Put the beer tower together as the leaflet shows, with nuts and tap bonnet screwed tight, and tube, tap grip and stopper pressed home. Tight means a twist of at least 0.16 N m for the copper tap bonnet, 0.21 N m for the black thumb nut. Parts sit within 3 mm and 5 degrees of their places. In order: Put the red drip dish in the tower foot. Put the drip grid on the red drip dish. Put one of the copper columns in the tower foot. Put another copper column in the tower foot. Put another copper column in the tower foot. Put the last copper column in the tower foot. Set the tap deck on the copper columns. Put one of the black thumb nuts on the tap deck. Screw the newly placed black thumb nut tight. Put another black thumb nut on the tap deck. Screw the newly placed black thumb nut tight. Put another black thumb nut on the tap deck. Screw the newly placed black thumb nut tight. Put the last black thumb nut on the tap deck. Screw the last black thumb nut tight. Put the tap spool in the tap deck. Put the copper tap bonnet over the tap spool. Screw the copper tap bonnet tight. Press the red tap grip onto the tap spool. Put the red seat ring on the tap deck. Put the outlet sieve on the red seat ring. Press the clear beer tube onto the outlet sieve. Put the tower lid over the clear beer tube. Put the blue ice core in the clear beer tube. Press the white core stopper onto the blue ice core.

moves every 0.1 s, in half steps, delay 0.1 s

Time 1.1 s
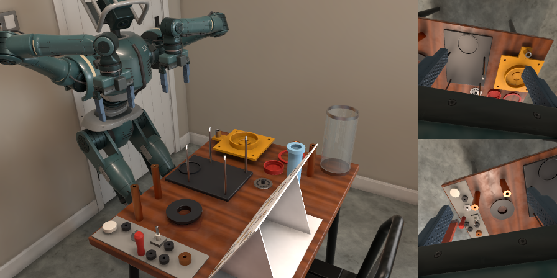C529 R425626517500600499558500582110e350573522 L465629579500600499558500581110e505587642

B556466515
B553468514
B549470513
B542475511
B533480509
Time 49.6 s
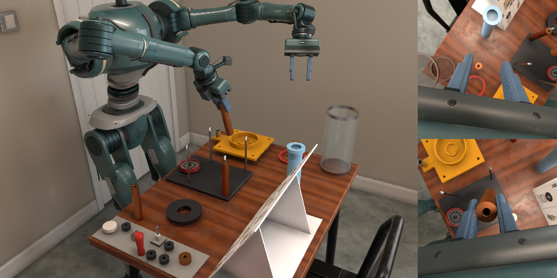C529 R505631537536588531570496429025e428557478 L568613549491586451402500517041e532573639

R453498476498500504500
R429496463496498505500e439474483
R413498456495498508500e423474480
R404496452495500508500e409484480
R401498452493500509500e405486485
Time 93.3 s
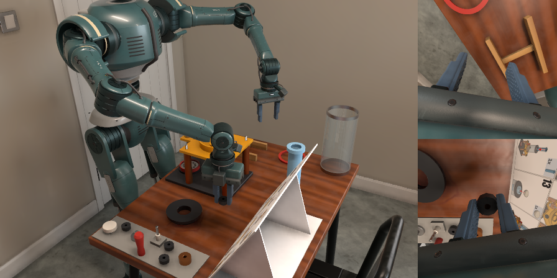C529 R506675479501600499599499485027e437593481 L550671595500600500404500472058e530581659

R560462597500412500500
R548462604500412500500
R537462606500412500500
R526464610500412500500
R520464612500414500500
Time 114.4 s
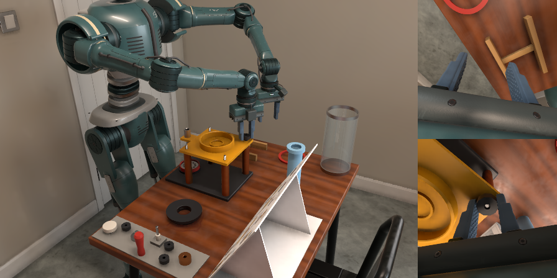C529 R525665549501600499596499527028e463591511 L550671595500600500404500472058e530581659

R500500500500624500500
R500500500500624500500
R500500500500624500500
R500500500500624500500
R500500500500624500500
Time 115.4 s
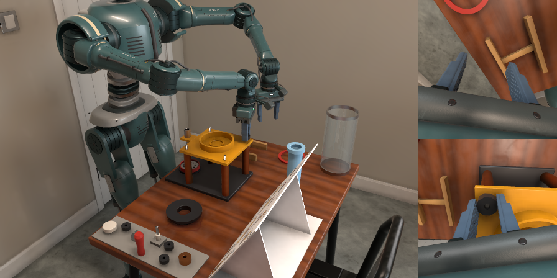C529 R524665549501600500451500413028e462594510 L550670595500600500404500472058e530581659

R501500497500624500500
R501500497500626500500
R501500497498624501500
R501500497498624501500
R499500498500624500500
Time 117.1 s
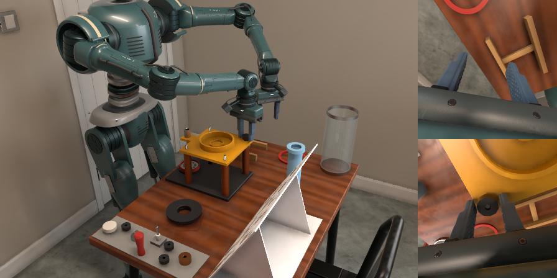C529 R525665549501600500425501567039e461597510 L550671595500600500404500472058e530581659

hold
R500500500500492500500
R500500500500452500500
R500500500500412500500
R501500502500390500500
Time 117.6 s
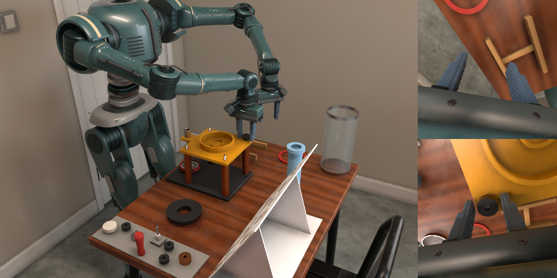C529 R524665549501600500412501548039e461597510 L550671595500600500404500472058e530581659

R501500502500386500500
R500500500500386500500
R500500500500386500500
R500500500500386500500
R500500500500384500500
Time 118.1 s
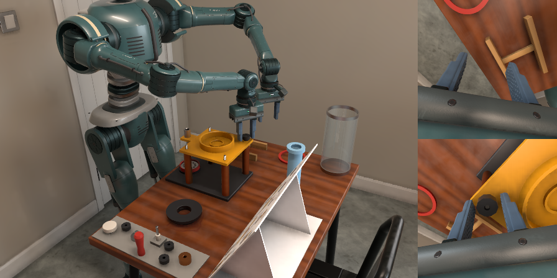C529 R525665549501600500419501441039e462595510 L550671595500600500404500472058e530581659

R500500500500386500500
R500500500500386500500
R500500500500384500500
R500500500500384500500
R500500500500384500500
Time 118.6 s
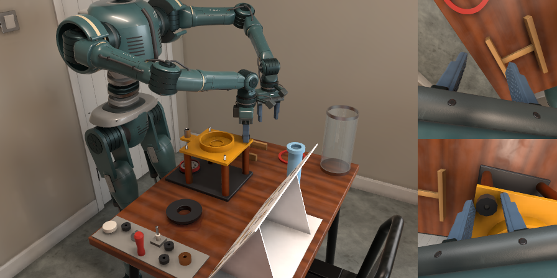C529 R525665549501600499510499400039e462593510 L550671595500600500404500472058e530581659

R500498500500386500500
R500498500500386500500
R500500500500386500500
R500500500500386500500
R500500500500386500500
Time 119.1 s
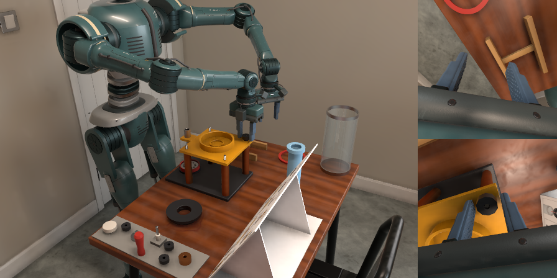C529 R524665549501600499586499449039e462592510 L550671595500600500404500472058e530581659

R500500500500386500500
R500500500500388500500
R500500500500386500500
R500500500500386500500
R500500500500386500500
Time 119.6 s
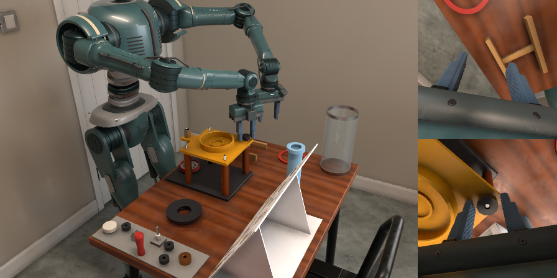C529 R524665549502600500582499557039e463591510 L550671595500600500404500472058e530581659

R500500500500386500500
R500500500500386500500
R502500499498394501486
R502500499498432501500
R500500500500472500500
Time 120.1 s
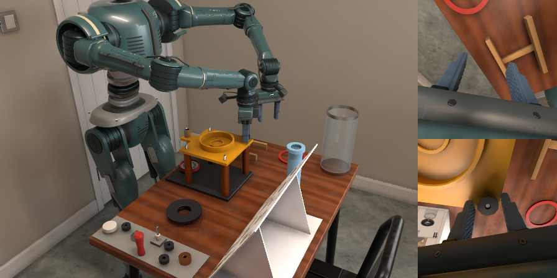C529 R525665549501600499509501600034e463591510 L550671595500600500404500472058e530581659

hold
R499500498500508500500
R499500498500548500500
R499500498500592500496
R499500498500612500500
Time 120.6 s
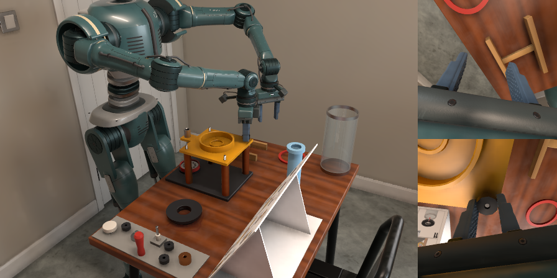C529 R525665549501600499535500594028e463591511 L550671595500600500404500472058e530581659

R500500500500618500500
R500500500500618500500
R500500500500618500500
R500500500500616500500
R500500500500618500500
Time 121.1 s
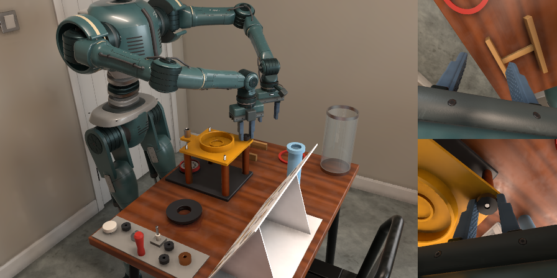C529 R525665549501600499599499514028e463592511 L550671595500600500404500472058e530581659

R500500500500618500500
R500500500500618500500
R500500500500618500500
R500500500500618500500
R500500500500616500500
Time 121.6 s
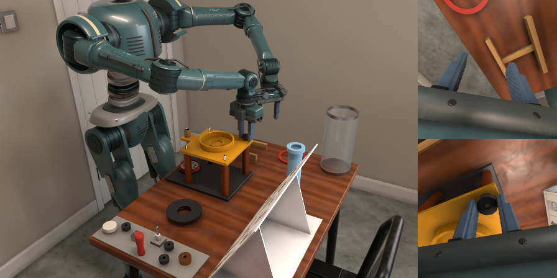C529 R524665549501600499560499420028e462593510 L550671595500600500404500472058e530581659

R502500499500616500500
R502500499500618500500
R502500499499618498500
R502500499499618498500
R502500499500616500500
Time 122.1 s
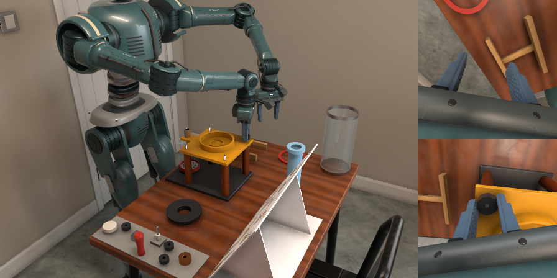C529 R524665550501600500460500409028e462594510 L550671595500600500404500472058e530581659

R501500497500618500500e500498500
R501500497500618500500
R501500497500620500500
R499500498500620500500
R500500500500618500500
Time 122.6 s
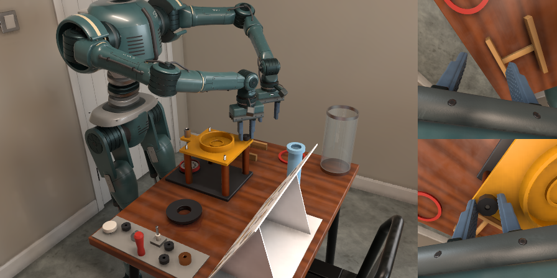C529 R525665549501600500400501492028e462595510 L550671595500600500404500472058e530581659

R499500503500610500500
R500500500500572500500
R500500500500530500500
hold
R500500500500502500495
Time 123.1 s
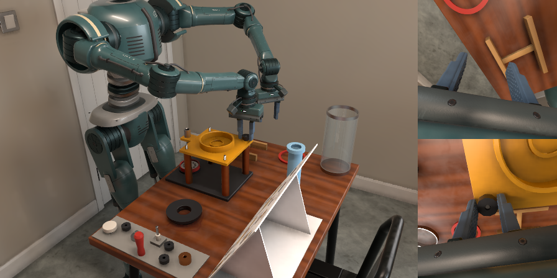C529 R525665549501600500409501542029e461596510 L550671595500600500404500472058e530581659

R500500500500506500500
R500500500500532500500
R500500500500556500500
R500500500500544500500
R501500502500518500500
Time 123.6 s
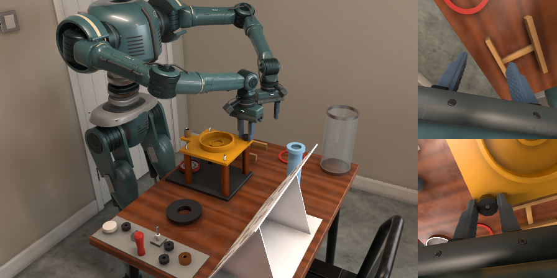C529 R524665549501600500423501564029e461596510 L550671595500600500404500472058e530581659

hold
hold
R500500500500500500514
hold
R502500499
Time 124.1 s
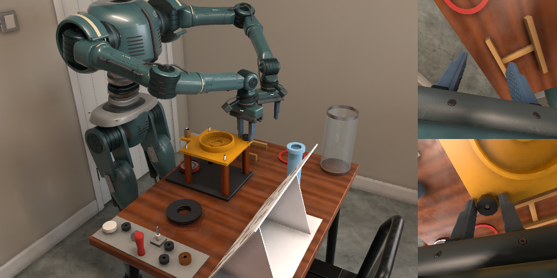C529 R524665549501600500425501566042e461596510 L550671595500600500404500472058e530581659

hold
hold
hold
R497476499500492500500
R493454492500482500500
R479448464500462500500
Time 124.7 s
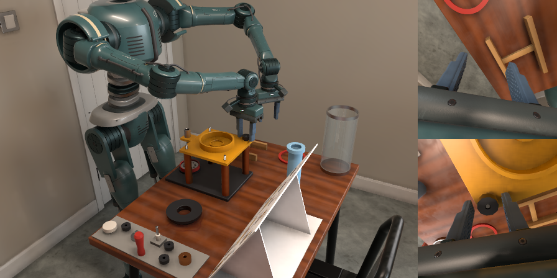C529 R524663549501600500424501565042e461595510 L550671595500600500404500472058e530581659

R459460431500442500503
R444476410500428500500
R436488401500422500500
R435494399501422502500
R436496396501422502500
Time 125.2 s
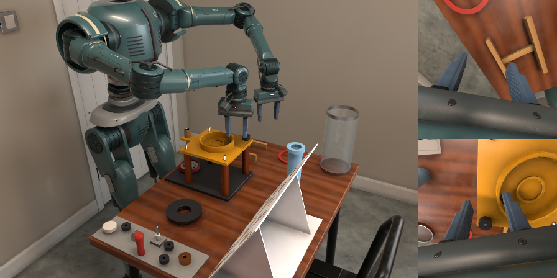C529 R512654529502600500401502511045e446589487 L550671595500600500404500472058e530581659

R437500398498422501500
R437506398498422501500
R437512398500422500500
R435518399500422500500
R435526399498422501500
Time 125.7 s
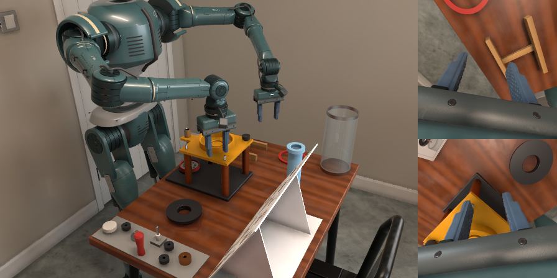C529 R495655502502600500418501443045e424587473 L550671595500600500404500472058e530581659

R439532401498422501500
R440538403501420502500e435498481
R441544405501420502500e438502486
R441548405500422500500e446508491
R440554407500422500500e452508494
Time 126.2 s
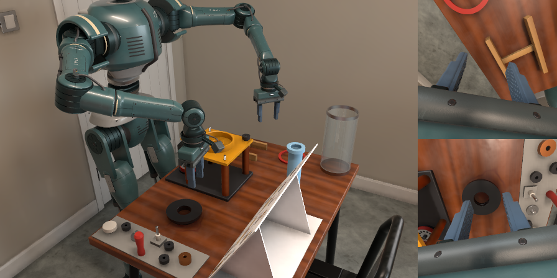C529 R479665476501600500474501403045e407588468 L550671595500600500404500472058e530581659

R441556409500420500500
R444554410499420498500
R444556410499420498500
R446560413500422500500
R459568431498428501500
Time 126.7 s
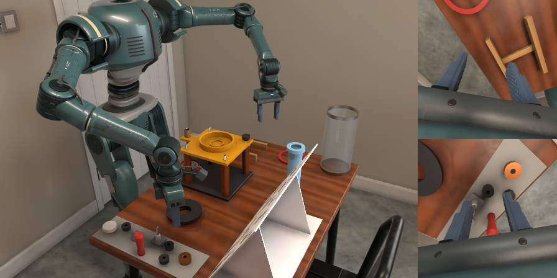C529 R465680452501600500544500410045e399592468 L550671595500600500404500472058e530581659

R472572454497436499500
R486566476499452498500
R495548491500470500500
R500526500500484500500
hold
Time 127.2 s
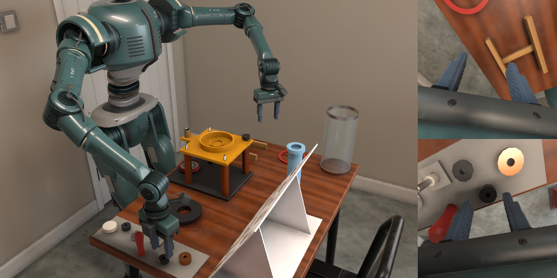C529 R460696443501600500578499437045e402599470 L550671595500600500404500472058e530581659

hold
hold
R503510501500510500500
R503522501500518500500
R503530501500514500500
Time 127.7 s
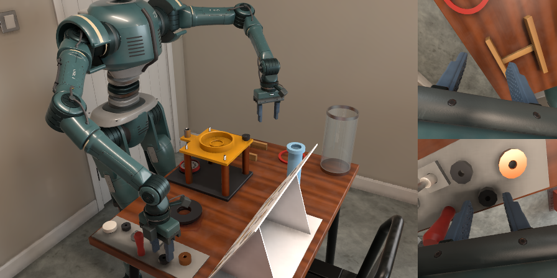C529 R460698443501600500574499433045e404601470 L550671595500600500404500472058e530581659

R501528497
R500518500
hold
hold
R500500500500500500471
hold
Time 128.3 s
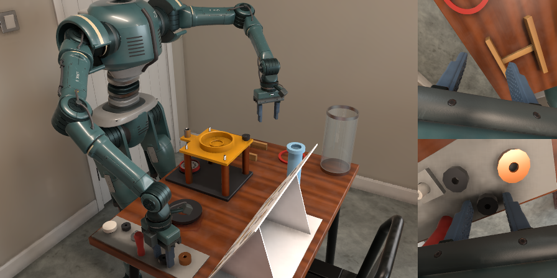C529 R460702443502600500573499431044e405603472 L550671595500600500404500472058e530581659

hold
hold
hold
hold
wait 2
R503478505500492500500
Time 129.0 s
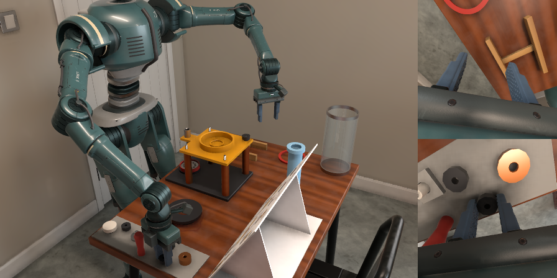C529 R460702443502600500573499431029e405603472 L550671595500600500404500472058e530581659

R508456514500480500500
R522444533500456500500
R537444559500436500500
R548438576500420500500e508462490
R552434583500414500500
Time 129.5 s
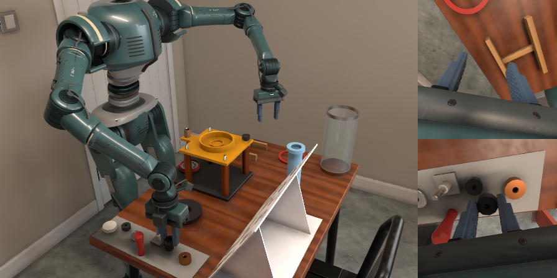C529 R466690453502600500592498462029e403597469 L550671595500600500404500472058e530581659

R554434587500410500500
R552436588501410502500
R556438590501410502500
R557440592500412500500
R557444592500412500500
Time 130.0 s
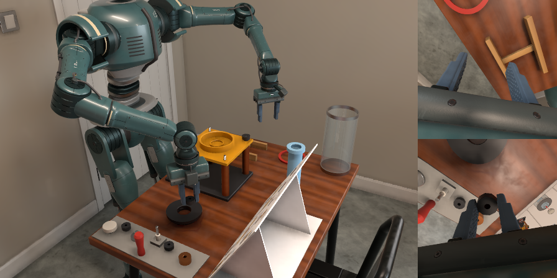C529 R479673476501600500591499542029e409589468 L550671595500600500404500472058e530581659

R558444594500410500500
R558450594500410500500
R559452595500412500500
R559454595501412502500e577478531
R557458592501414502500e574476535
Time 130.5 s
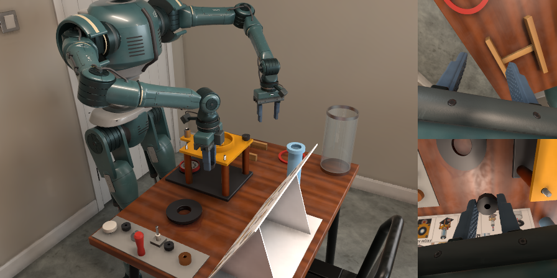C529 R494659501501600500532500595029e424585473 L550671595500600500404500472058e530581659

R554474582500422500500
R543492568500434500500
R525514539502452499500
R509530515502470499500
R501526502500486500500
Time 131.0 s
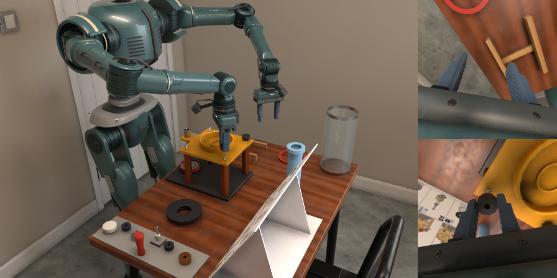C529 R504658517501600500471500596029e441584482 L550671595500600500404500472058e530581659

hold
R500500500
hold
hold
R500506500
R500512500
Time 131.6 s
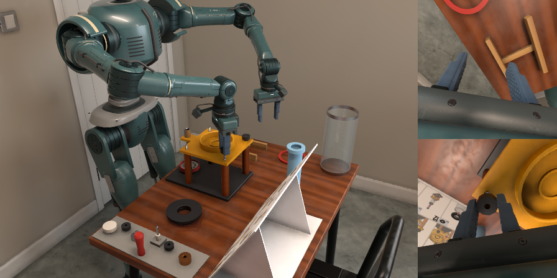C529 R504659517501600500470500595029e441585482 L550671595500600500404500472058e530581659

R500516500
R502516499
R500518500
R500518500502506499500
R500510500502548499500
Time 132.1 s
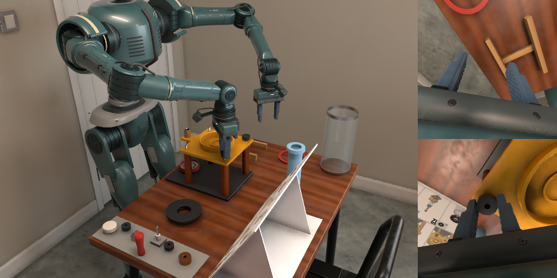C529 R504663517501600500470500595029e441586483 L550671595500600500404500472058e530581659

R500504500500594500500
R500504500500618500500
R500504500502624499500
R500504500502624499500
R500506500500624500500
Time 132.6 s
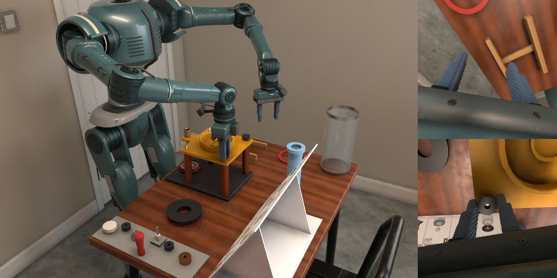C529 R504664517501600500555500583029e441589483 L550671595500600500404500472058e530581659

R500506500500624500500
R500506500502626499500
R500506500502624499500e497504499
R500506500500626500500
R502506499500626500500
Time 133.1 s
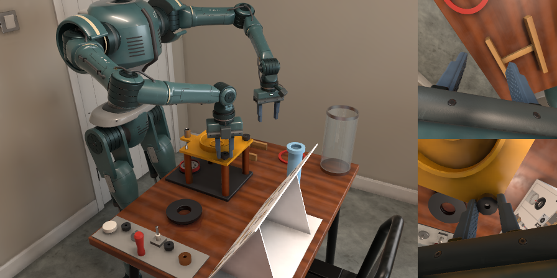C529 R504664517501600500600499499029e440590483 L550670595500600500404500472058e530581659

R502506499502624499500
R502506499502626499500
R502506499500626500500
R502504499500624500500
R500504500500624500500
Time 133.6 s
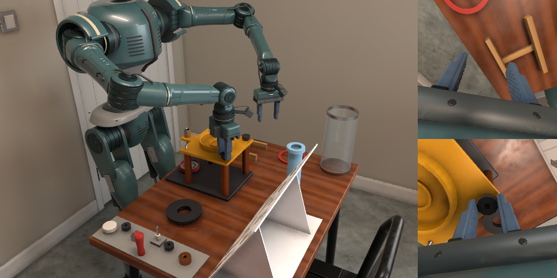C529 R504664517501600500532500405029e439593483 L550671595500600500404500472058e530581659

R500504500500626500500
R500504500500624500500
R500504500500626500500
R500504500500626500500
R500504500500624500500e498510501
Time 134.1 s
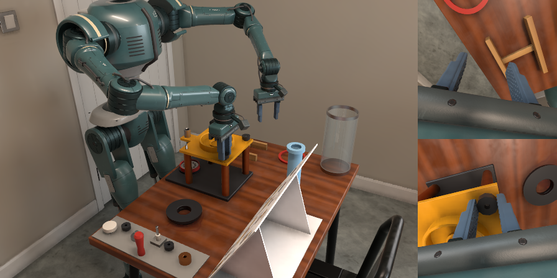C529 R505664517501600500429501430029e438597483 L550671595500600500404500472058e530581659

R500504500500624500500
R500506500500624500500
R500506500502626499500
R500506500502626499500
R500506500500616500500
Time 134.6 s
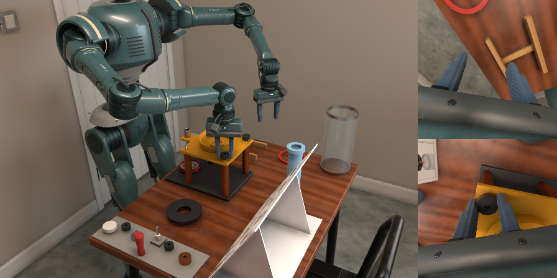C529 R505664517501600500403501523029e438599483 L550670595500600500404500472058e530581659

R500506500500576500500
hold
hold
hold
R500504500500502500510
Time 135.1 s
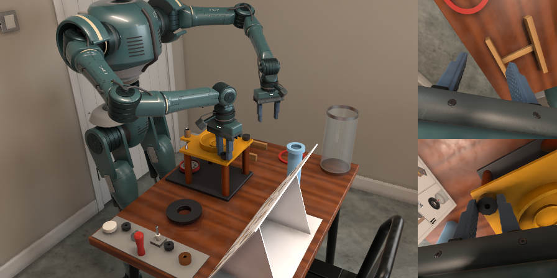C529 R505664517501600500429501570029e437601484 L550671595500600500404500472058e530581659

hold
hold
hold
R500500500502472499500
R500500500500424500500
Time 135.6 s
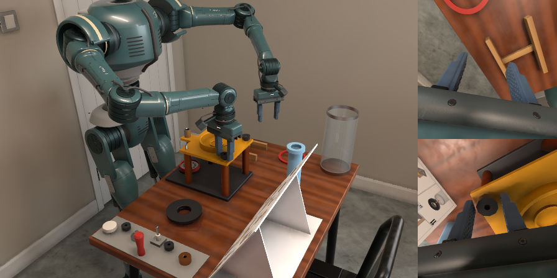C529 R505664518501600500425501566039e437602484 L550671595500600500404500472058e530581659

R499500498500390500500e504480495
R500498500500380500500
R500498500500378500500
R500500500499378498500
R500500500499376498500
